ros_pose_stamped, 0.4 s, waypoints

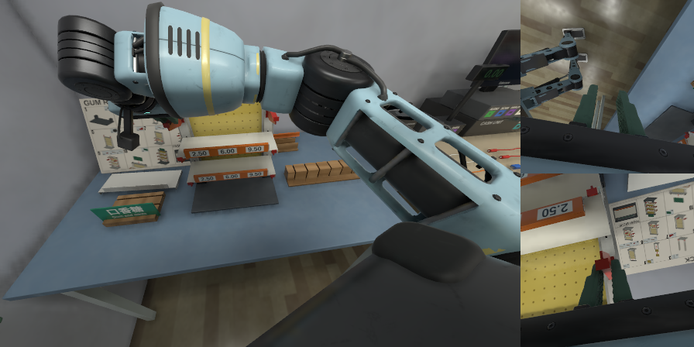R 672 -35 324, 66 -26 -70, 36 93 -1, 13. L 378 251 242, -8 -21 -97, 97 -22 -3, 28. Base. Head -29 43. Camera 210 -39 521, 64 -35 -69, -48 -88 0
right_pose: {position: {x: 0.6717, y: -0.0350, z: 0.3236}, orientation: {x: 0.166, y: 0.908, z: -0.074, w: 0.378}}
right_gripper: {position: 0.0129}
left_pose: {position: {x: 0.3776, y: 0.2513, z: 0.2420}, orientation: {x: 0.775, y: 0.622, z: -0.100, w: 0.058}}
left_gripper: {position: 0.0276}
base: {forward: 0.0000, left: 0.0000, turn_left: 0.000}
head: {pan: -0.498, tilt: 0.759}

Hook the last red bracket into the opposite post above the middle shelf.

right_pose: {position: {x: 0.6710, y: -0.0346, z: 0.3236}, orientation: {x: 0.166, y: 0.909, z: -0.073, w: 0.375}}
right_gripper: {position: 0.0318}
left_pose: {position: {x: 0.3775, y: 0.2511, z: 0.2421}, orientation: {x: 0.775, y: 0.622, z: -0.100, w: 0.058}}
base: {forward: -0.0001, left: 0.0000, turn_left: 0.000}
head: {pan: -0.497, tilt: 0.759}
